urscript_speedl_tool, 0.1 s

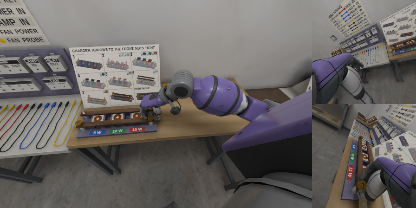R -24 430 303, -1 100 0, -96 0 27, 27, tips 15 26 124, 24 68 125, 6 68 125, -10 41 66. L -389 126 -133, 0 100 0, 53 0 -85, 96, tips 15 12 123, 21 -106 124, 4 -106 125, -13 -107 122. Base. Head -32 49. Camera 503, 0 75 66, 100 0 0

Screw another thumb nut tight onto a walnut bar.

speedl(in_tool([0.004, -0.001, 0.005, 0.00, 0.00, 0.00]), a=5) # right
rq_move(202) # right
set_thumb([-0.002, -0.032, 0.001]) # right
set_index([0.001, -0.037, 0.001]) # right
set_middle([0.000, 0.000, 0.000]) # right
set_ring([0.000, 0.000, 0.000]) # right
speedl(in_tool([0.000, 0.000, 0.000, 0.00, 0.00, 0.00]), a=5) # left
rq_move(0) # left
set_thumb([0.000, 0.000, 0.000]) # left
set_index([0.000, 0.000, 0.000]) # left
set_middle([0.000, 0.000, 0.000]) # left
set_ring([0.000, 0.000, 0.000]) # left
set_base([0.000, 0.000, 0.00])
set_head([0.00, 0.00])
